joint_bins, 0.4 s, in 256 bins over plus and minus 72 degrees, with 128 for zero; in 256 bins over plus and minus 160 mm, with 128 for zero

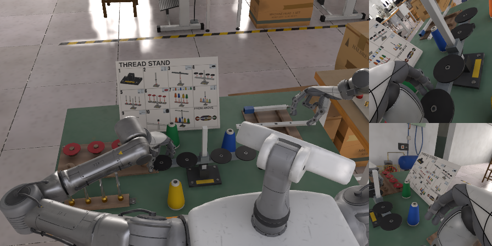R joints 72 95 -64 116 133 -43 -2, 562 -294 243, -17 45 -88, 82 56 14, 44, tips 14 21 134, 26 81 135, 7 81 136, -11 43 71. L joints 44 66 -43 134 62 -66 30, 552 188 105, 0 0 -100, -72 69 0, 79, tips 11 -3 134, 26 -98 135, 7 -98 135, -11 -44 65. Torso joints 560. Base. Camera -358 210 1028, 76 -9 -64, -12 -99 -1

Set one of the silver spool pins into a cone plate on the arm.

128 128 128 128 128 128 128 110 128 128 128 128 128 128 128 128 128 128 128 128 130 129 129 129 131 127 129 200 128 128 128 128 128 128 128 128 128 128 128 131 128 128 128 128
